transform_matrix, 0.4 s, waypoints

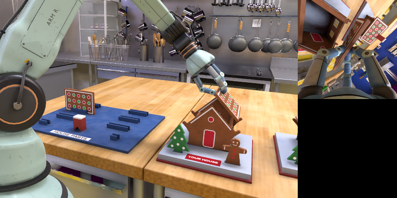R 431 -384 201, 0 -69 -73, 3 -72 69, 5, tips 0 -15 147, 7 4 145, -7 5 145. Base. Camera -362 -467 385, 88 37 -28, 40 -92 3
matrix: 1.000 0.025 0.003 0.431 0.020 -0.725 -0.689 -0.384 -0.015 0.688 -0.725 0.201; gripper: 0.005; thumb: 0.000 -0.015 0.147; index: 0.007 0.004 0.145; middle: -0.007 0.005 0.145
base: 0.000 0.000 0.000

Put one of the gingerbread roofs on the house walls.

matrix: 1.000 0.020 0.003 0.430 0.017 -0.723 -0.691 -0.389 -0.011 0.690 -0.723 0.189; gripper: 0.001; thumb: 0.000 -0.004 0.142; index: 0.004 -0.004 0.141; middle: -0.006 -0.001 0.143
base: -0.001 0.000 0.000
